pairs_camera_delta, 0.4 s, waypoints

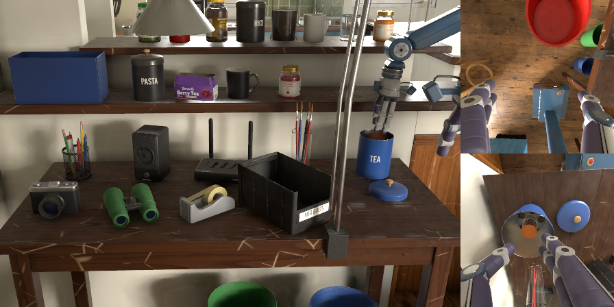R 471 -93 1497, -12 93 34, 3 34 -94, 39, tips 0 -44 145, 12 15 156, -12 9 155. L 355 18 720, 0 93 37, -3 -37 93, 126, tips 0 75 145, 12 -74 147, -12 -74 147. Camera 642, 0 -93 -37

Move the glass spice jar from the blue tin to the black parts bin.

R: position x=-5 y=+64 z=+27 rotation rx=-0.1 ry=-0.4 rz=+0.0 grip=-1 thumb thumb_x=+0 thumb_y=+0 thumb_z=+0 index index_x=+0 index_y=+0 index_z=+1 middle middle_x=+0 middle_y=+0 middle_z=+0 | L: position x=+0 y=+0 z=+0
